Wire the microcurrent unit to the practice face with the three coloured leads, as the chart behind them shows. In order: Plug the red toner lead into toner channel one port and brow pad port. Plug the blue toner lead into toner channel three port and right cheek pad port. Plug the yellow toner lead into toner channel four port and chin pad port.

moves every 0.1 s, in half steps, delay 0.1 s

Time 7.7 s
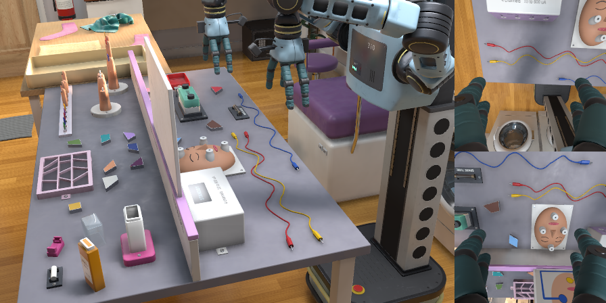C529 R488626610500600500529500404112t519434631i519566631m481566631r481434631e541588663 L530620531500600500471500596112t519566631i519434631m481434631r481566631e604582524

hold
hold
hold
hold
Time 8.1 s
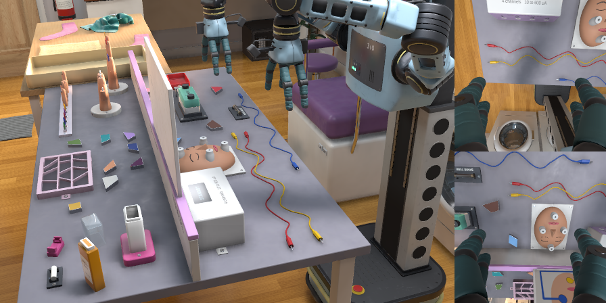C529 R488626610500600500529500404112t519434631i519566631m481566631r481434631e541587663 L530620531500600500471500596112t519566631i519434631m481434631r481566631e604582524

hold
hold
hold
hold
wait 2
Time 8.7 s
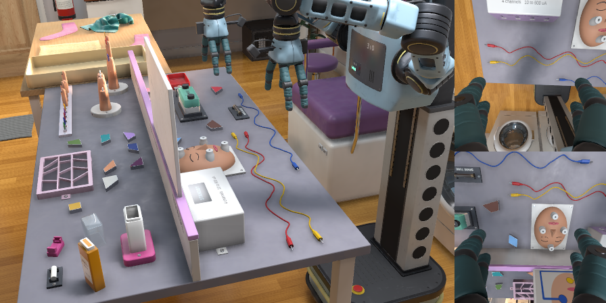C529 R488626610500600500529500404112t519434631i519566631m481566631r481434631e541587663 L530620531500600500471500596112t519566631i519434631m481434631r481566631e604582524

hold
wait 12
R512512510500484500500t500511500i500490500m500490500r500510500 L502506494500498500500t500489500i500511500m500511500r500489500
R521524516499466502500t500512500i500488500m500488500r500512500 L502516482500496500500t500488500i500512500m500512500r500488500
R530536520499430502500t500511500i500489500m500489500r500511500 L502530468499486502500t500489500i500511500m500511500r500489500
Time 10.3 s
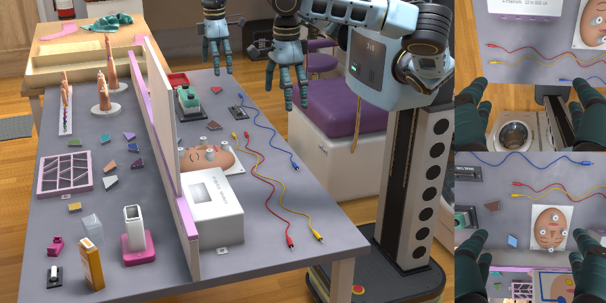C529 R489628610500600500536500407099t519443632i519558632m481558632r481442632e541586666 L530621530500600500470500595099t519557631i519442632m481442632r481558632e605583523

R533542522499400502500t500510499i500490499m500490499r500510499 L501542458501476503500t500489500i500511500m500511500r500489500
R533546522501378503500t500511498i500489499m500489499r500511499 L500552452501464503500t500489498i500511500m500511500r500489500e508532474
R530544520501368503500t500511493i500489496m500489496r500511496 L501558451501456503500t500489494i500511496m500511496r500489496e507536471
R527544518501364503500t500515485i500488488m500488488r500512488 L502560453499452504500t500486486i500511490m500511490r500489490e507538471
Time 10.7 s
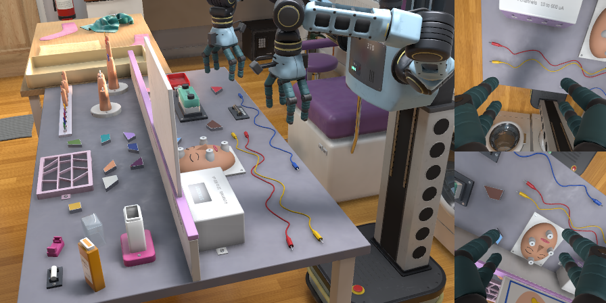C529 R493634613498600500578501437076t519455630i519547631m481547631r481453631e539585674 L530627523499600501457499590076t519545630i519453631m481453631r481547631e606586521

R527546518501364503500t500515483i500483482m500483482r500517482 L503562454499450504500t500485483i500515483m500515483r500485483e510542471
R527548518502364504500t500512486i500486484m500486484r500514484 L502564456499450504500t500488486i500514484m500514484r500486484e507544471
R527550518502362504500t500509491i500489488m500489488r500511488 L501564458501450503500t500491490i500511487m500511487r500489487e506546473
R525550516504362505500t500503497i500492493m500492493r500508493 L500566460502452504500t500493496i500509492m500509492r500491492e505542477
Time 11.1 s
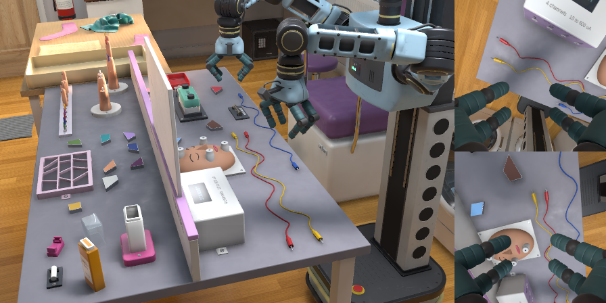C529 R498643616496600499598504520038t519474611i519528613m481528613r481472613e536588685 L530639515497600500431497572039t519527611i519471614m481471614r481529614e608594514

R525554516504364505500t500504498i500498497m500498497r500502497 L502566461502452504500t500497498i500506495m500506495r500494495e506538480
R523554515504364505500i500497498m500497498r500503498 L501568462501454506500t500498500i500502498m500502498r500497498e508540481
R523556515504364505500i500497499m500497499r500503499 L502568463501454506500t500499499i500499500m500499500r500501500e505540482
R523556515506362506500t500507496i500489494m500488494r500511494 L501570465502454504500i500501500m500501500r500499500
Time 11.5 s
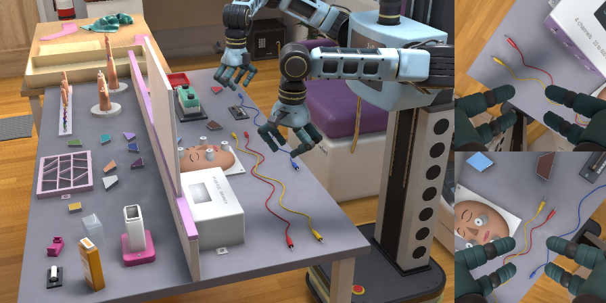C529 R501651618495600498563505578031t519477609i519524609m481524609r481476609e534591689 L529649509495600501416495554031t519523609i519476609m481476609r481524609e609599512

R522556517507364507500t500503499i500496498m500496498r500504498 L502570468502454504500
R521558516508364505500t500498501i500501501m500502501r500499501e489532521 L502570468502454504500
R521558516508364505500e490530520 L503570471502454504500
R520558513508364505500e489530517 L503572471502452504500e499536490
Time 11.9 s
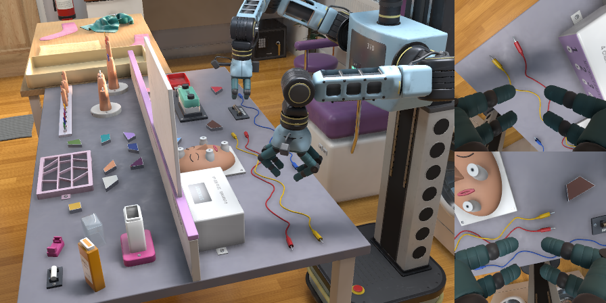C529 R504661620493600498490502599025t519479608i519520608m481520608r481480608e532597694 L529661503493600501405493529030t519522609i519477610m481477610r481523610e610605509

R520558513508362505500m500501501e489534517 L501572472502452504500
R518558512510362507500e490534515 L500574474504454505500
R518560512510364507500e491534513 L502574475504456505500
R517564511512364508500e492532509 L503576478502462504500
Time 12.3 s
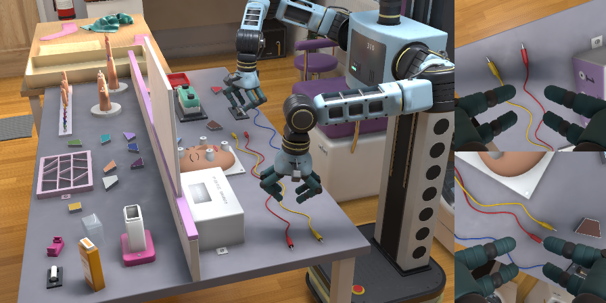C529 R508672622491600497417494555029t519477609i519522609m481522609r481478609e530603697 L529675497490600501400490499029t519522609i519477610m481477610r481523610e610611508

R517568511509370508500 L502576482503470502500
R516578513508390505500 L502570487502480501500
R514584512507418504500 L501562491
R509574508505450503500 L502546497499496502500
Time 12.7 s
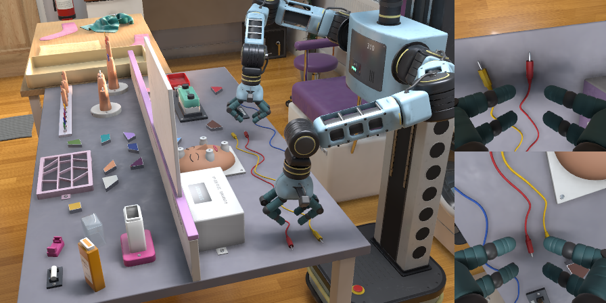C529 R510684623490599496401490493029t519477609i519522609m481522609r481478609e529609698 L529688494490599501402490486029t519522609i519477610m481477610r481523610e609615507

R507556504 L503532499
R505532503
hold
hold
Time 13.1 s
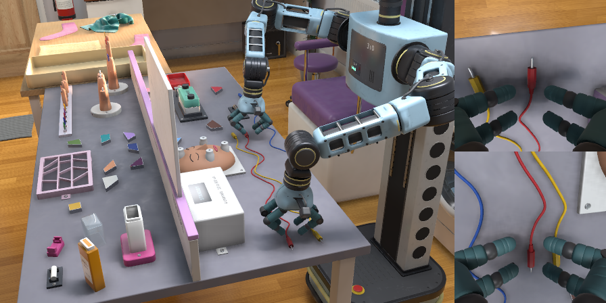C529 R511692624490599497402489482029t519477609i519522609m481522609r481478609e528613698 L529692494489599501402489485029t519522609i519477610m481477610r481523610e608617507

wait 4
R502498504 L502496504
hold
hold
hold
R497514501t500505500i500495500m500495500r500505500 L499514502t500495500i500505499m500505499r500495499
R494528501498500499500 L494528501
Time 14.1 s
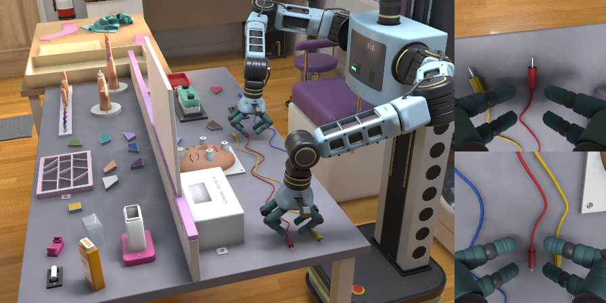C529 R511692624489599497402489482029t519477609i519522609m481522609r481478609e528613698 L529692494489599500402489485029t519522609i519477610m481477610r481523610e609617507

R496536499t500505500i500495500m500495500r500505500 L494534501i500505500m500505500r500495500
R497532501t500505500i500495500m500495500r500505500 L498532503t500495500i500505500m500505500r500495500
R499522502t500505500i500495500m500495500r500505500 L501520503i500505500m500505500r500495500
R501510503499500502500t500505500i500495500m500495500r500505500 Lt500495500i500505500m500505500r500495500
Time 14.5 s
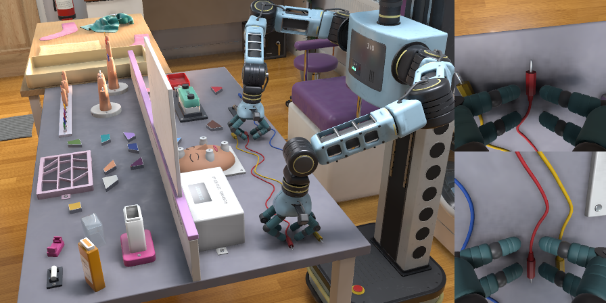C529 R510697624490599496402490482017t519483609i519516609m481517609r481484609e527615697 L528697494489599500402489485018t519517609i519482609m481482609r481518609e607618508

Rt500505500i500495500m500495500r500505500 Lt500495500i500504500m500505500r500495500
Rt500505500i500495500m500495500r500505500 Lt500495500i500504501m500505500r500495500
Rt500505500i500495500m500500499r500499500 L499502502500502500500t500501500i500502501m500505500r500495500
R502504501t500505500i500495500m500501499 Li500499501m500505500r500495500e497508501
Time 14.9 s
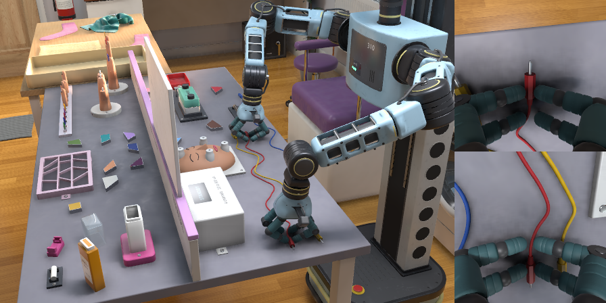C529 R510698624489599496402489482003t519491609i519510609m481512610r481489609e527616697 L529698494489599500402489485007t519511609i519488608m481489609r481511609e606619508

Rt500505500i500495500 L501504503t500501500m500505500r500495500
R502506501t500505500i500495500r500499501 L502504501m500505500r500495500
Rt500505500i500494499 L502504501m500505500r500495500
R501506503t500505499i500494499 L502506501m500505500r500494499
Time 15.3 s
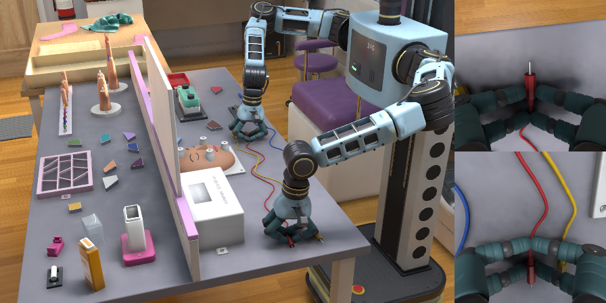C529 R510698624489599496402489482000t519495610i519507610m481513609r481488608e527616697 L528698494489599500402489486009t519513609i519488608m481493609r481507610e606620508

Rt500505499 Lm500505500r500494499
Rt500503497i500495496m500496498r500503499 Li500500501m500501499r500498498
Rt500505495i500491493m500493496r500507496 Lt500497498i500504498m500505496r500494495
Rt500507493i500488490m500490493r500509494 Lt500495496i500507495m500508493r500491492
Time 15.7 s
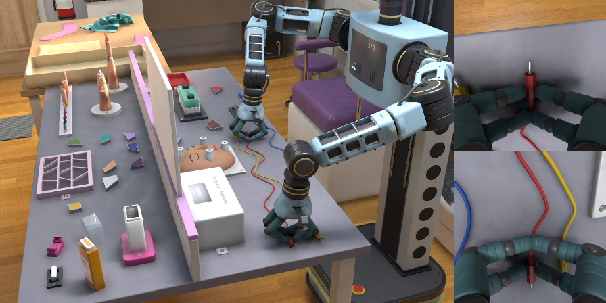C529 R510698624489599495402489482000t519496611i519507611m481513609r481488608e527616697 L529698494489599501402489486009t519513609i519488608m481494610r481506611e606620508

Rm500491494 Lt500494496i500509495m500511492r500489491
Lm500510493
Li500507496
Rr500507496
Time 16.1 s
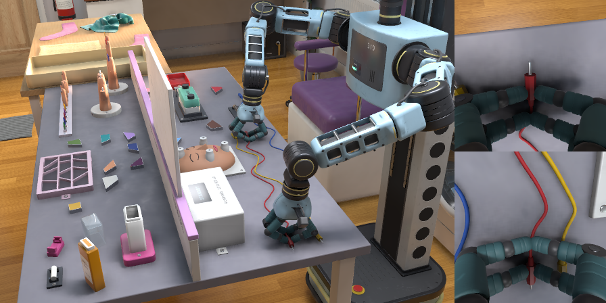C529 R510698624489599495402489482000t519495609i519507610m481511608r481490607e527616697 L528698494489599501402489486005t519511608i519490607m481494609r481506609e606620508

R502506501t500511491i500483485m500486489r500513491 Lt500491493i500512491m500515487r500484486
R502508501t500516485i500477476m500480481r500519483 L502508501t500486488i500518483m500521478r500478477
R502510501t500516483i500476473m500478478r500520480 Lt500485487i500519481m500522475r500477474
Rt500516485i500477475m500479480r500518484 Lt500486488i500518484m500521477r500478476
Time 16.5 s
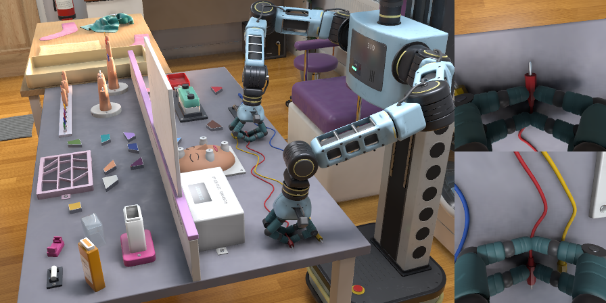C529 R510698624489599496402489482000t519496609i519507609m481511608r481492606e527616697 L528698494489599500402489486002t519510607i519492605m481495608r481505609e606620508

R502504501t500516484i500477474m500479479r500518483 L503502502t500487489i500517485m500521478
R501490503 L503490502i500517484m500521477
R501472503i500476473r500518482 L502474501t500486488r500478475
R499448502e506470506 L501458503i500518483m500522476
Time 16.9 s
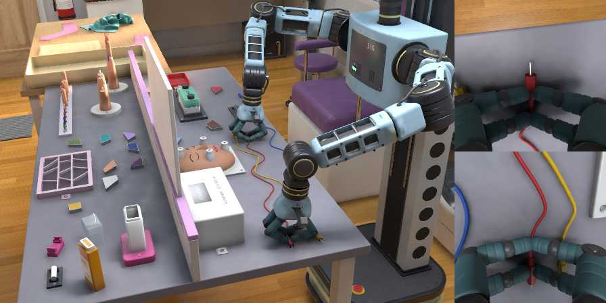C529 R510698624490599496402489482000t519496609i519507609m481510607r481492606e527616697 L528698494489599501402489486002t519510607i519492605m481495608r481505609e606620508

R494418498488500500500 L503442507499508502500
R483390493467498500500 L505426510497522505500
R472382489445498497500 L504426512494540506500
R461396486421498496500 L503434514490552508500
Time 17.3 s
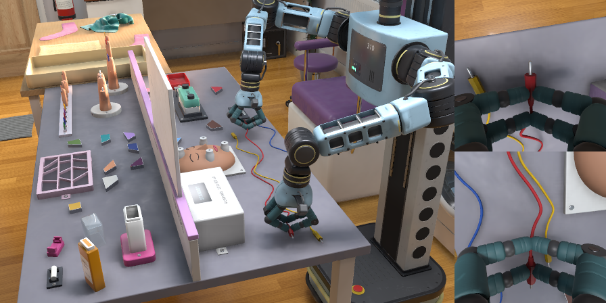C529 R508684622490598486402488483000t519496609i519506609m481510607r481492606e529611701 L529688494487599500401487493002t519510607i519492605m481495608r481505609e609617507

R454416482408502495500 L502450516490560508500
R448434478401506495500 L501464517490564508500
R440446471401512495500 L502474516488564507500
R431452462401520495500 L500484514486564507500
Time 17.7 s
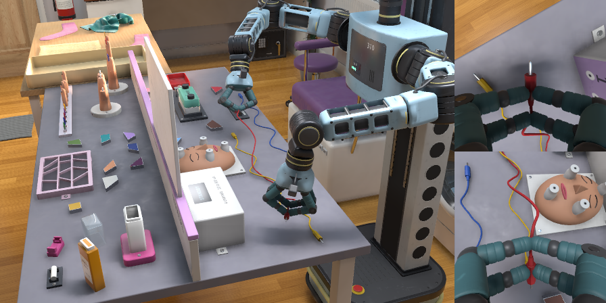C529 R500669617493575435401484493000t519496609i519507609m481510607r481492606e536620722 L529680497483598500407484532002t519509607i519492606m481495608r481505609e614616506

R420458450405528495500 L499490516486564507500
R412464440410538496500 L498498518484564506500
R406472429417550496500 L495504518485564505500
R404480420428562496500 L493510517483564503500
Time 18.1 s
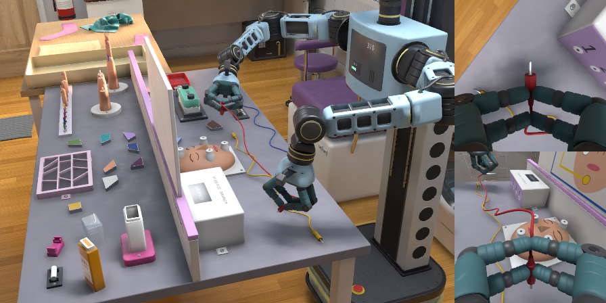C529 R486661606480535408402490518000t519496609i519506609m481510607r481492606e537633722 L528679500479598498425485564002t519509607i519492606m481495608r481505609e616616505

R410484410440572497500e451488406 L490514515482564502500
R417486408452582500500e441450371 L488518514481564504500e489498502
R423494414469592504500e445446340 L482524512479562503500
R426504423486600507500e461468319 L478532512479560503500
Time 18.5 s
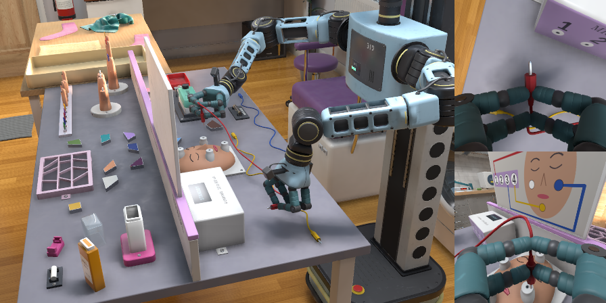C529 R471657591443508418418503557000t519496609i519506609m481510607r481492606e528630704 L526682502476597496454492588002t519509607i519492606m481495608r481505609e615616506

R436514430497598508500 L470540509483552501500
R445522435504586505500 L462546504487536501500
R458526444505564503500 L460544500493520500500
R469528460503538502500 L467534500
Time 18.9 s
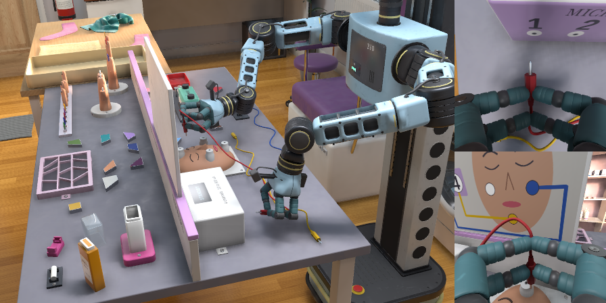C529 R459660580411504454454501589000t519496609i519506609m481510607r481492606e527631675 L520690502475597494476500597002t519509607i519492606m481495608r481505609e608618507

R481522478 L478520500
R492514490
R499506497 L498500503499500502500
hold
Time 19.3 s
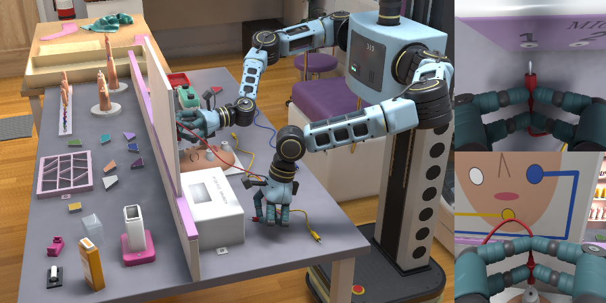C529 R456663577408504461461500592000t519496609i519506609m481510607r481492606e529634668 L517692502474596493477501597002t519509607i519492606m481495608r481505609e605619508

hold
L502498501
hold
hold
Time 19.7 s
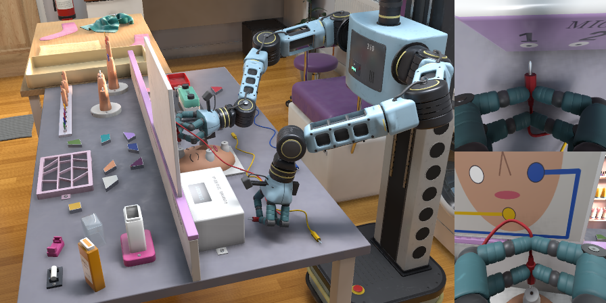C529 R456663577408504461461500592000t519496609i519506609m481510607r481492606e529634667 L517692502474596493477501597002t519509607i519492606m481495608r481505609e605619508

hold
hold
hold
R501500503 L499496502503500485500
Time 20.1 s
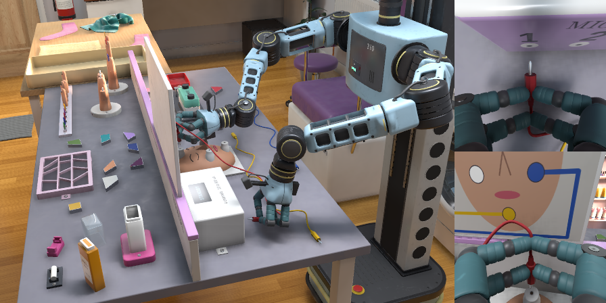C529 R456663577408504461461500592000t519496609i519506609m481510607r481492606e529634667 L517692502474596493477501597002t519509607i519492606m481495608r481505609e605619508

R501502503499502502500 L496492499507500471500
R501506503 L493490500509500461500
R499508504498500503500 L492488502510498459500
R501508506 L491490503508498469500
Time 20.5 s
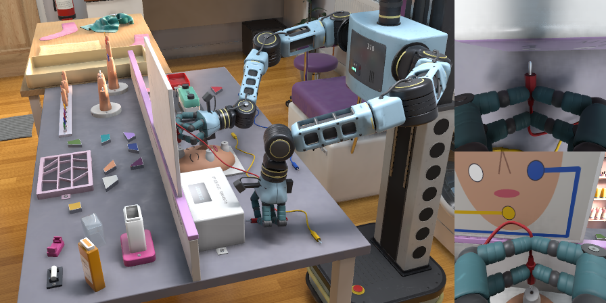C529 R456664577408503461461500592000t519496609i519506609m481510607r481492606e529635667 L516692501493600498477501597002t519509607i519492606m481495608r481505609e595619513

R502508504499500502500 L491492503
R503510502 L489494502
R503512502 L488496500
R503514502 L487498498
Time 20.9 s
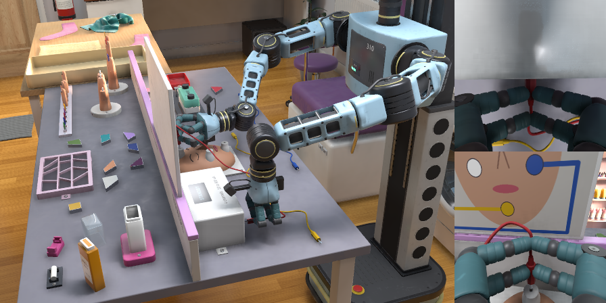C529 R456666577408502461461500592000t519496609i519506609m481510607r481492606e529635666 L514691501500600500476500597002t519509607i519492606m481495608r481505609e589620517

R502514504 L488498500
L491498499
hold
hold
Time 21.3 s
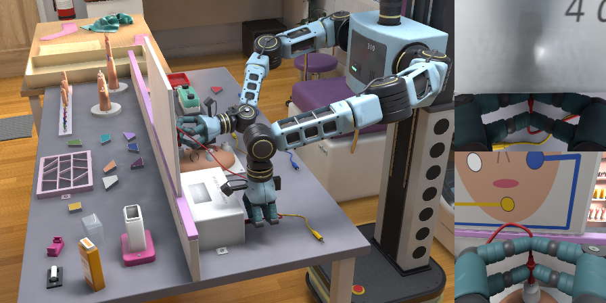C529 R456667577408502461461500592000t519496609i519506609m481510607r481492606e530637666 L513691501500600500476500597002t519509607i519491606m481495608r481505609e586621519

hold
L501498503
hold
hold
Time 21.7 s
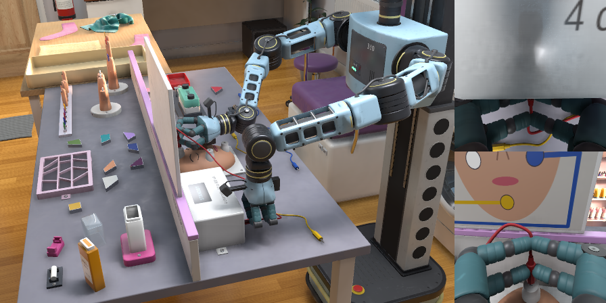C529 R456668577408502461461500592000t519496609i519506609m481510607r481492606e530637666 L512691501500600500476500597002t519509607i519491606m481495608r481505609e586621519

hold
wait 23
R501504503 L497498501
R502508504 L493498500
R502514504 L487498498
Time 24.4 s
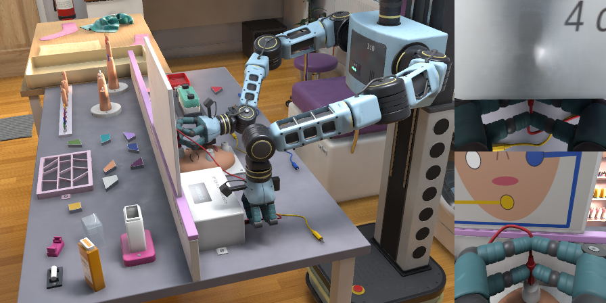C529 R456668577408502461461500592000t519496609i519506609m481510607r481492606e530637666 L512691501500600500476500597002t519509607i519491606m481495608r481505609e586621519

R501520503 L482498498
R499524502r500519481 L479498496
R499528502 L474500495
R499526502 Li500519481r500477474
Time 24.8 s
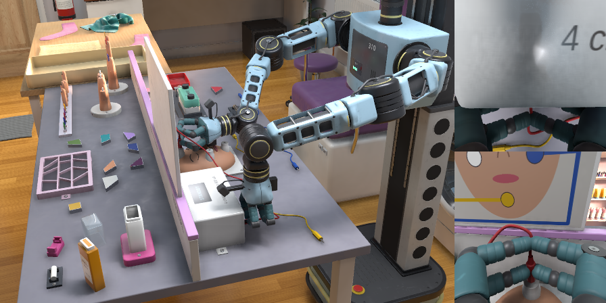C529 R457669577408502461461500592000t519496609i519506609m481509607r481492606e530638665 L511691500500600500476500597001t519509606i519492606m481495608r481505609e583622521

hold
R498514499r500519480 L489500498
R498508499 L496500499
R497506501
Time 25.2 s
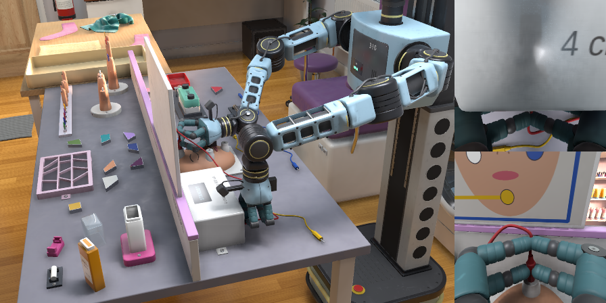C529 R457670577408502461461500592000t519496609i519506609m481509607r481492607e530639665 L510691500499600499476500597001t519509606i519492606m481495608r481505609e582623522

hold
L494500501
hold
hold
